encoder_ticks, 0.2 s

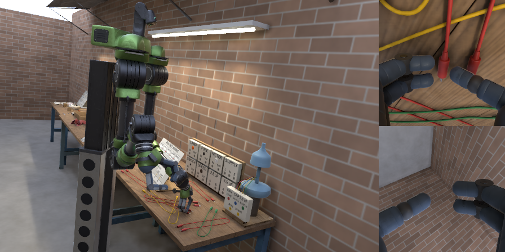R joints 59 -4 139 1 -104 -91, 359 -507 418, 76 1 -65, 47 69 55, 24, tips 0 -21 129, 12 20 130, -12 20 130. L joints -35 -9 78 -43 -76 -60, 382 108 15, 16 -6 -98, 37 93 0, 16, tips 0 17 129, 12 -16 130, -12 -16 130. Torso joints 822. Base. Camera 483 -1423 808, -10 98 -19, 98 12 13
2722,2001,3635,2060,861,1015,24,0,-21,129,12,20,130,-12,20,130,1655,1950,2941,1562,1187,1363,16,0,17,129,12,-16,130,-12,-16,130,822,0,0,2048

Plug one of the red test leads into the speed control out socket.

2722,2001,3635,2060,861,1015,24,0,-21,129,12,20,130,-12,20,130,1656,1960,2905,1557,1207,1381,17,0,18,130,12,-16,131,-12,-16,131,822,0,0,2048
